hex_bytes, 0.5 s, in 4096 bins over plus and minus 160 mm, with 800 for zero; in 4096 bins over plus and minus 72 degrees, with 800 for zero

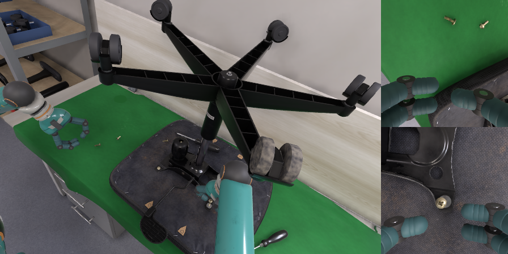R 168 645 324, -2 98 18, 90 9 -42, 33, tips 0 -26 130, 12 24 131, -12 24 130. L -296 623 513, 51 86 10, 65 -45 62, 12, tips 0 15 129, 12 -14 130, -12 -14 131. Camera 747, 11 69 71, 99 -15 0

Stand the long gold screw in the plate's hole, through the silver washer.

6539455276858A97D1BDB800800800800800800800800800801800800800800800E7E800800800800800800800800800
